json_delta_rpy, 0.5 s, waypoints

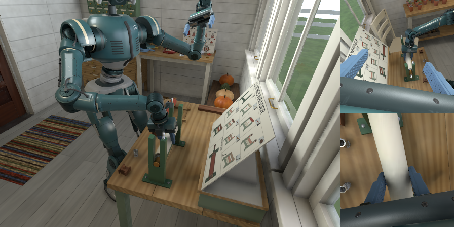R 525 -132 823, 9 29 -95, 89 40 20, 44. L 429 165 1237, 39 -82 -42, -90 -23 -38, 110. Base. Camera 948 -650 1360, -54 67 -51, 76 64 4

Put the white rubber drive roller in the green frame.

{"right": {"position": {"x": -0.1, "y": 0.0, "z": 0.0}, "rotation": {"roll": 0.0, "pitch": -0.1, "yaw": -0.1}, "grip": 0.53}, "left": {"position": {"x": -0.1, "y": 0.2, "z": 0.1}}}
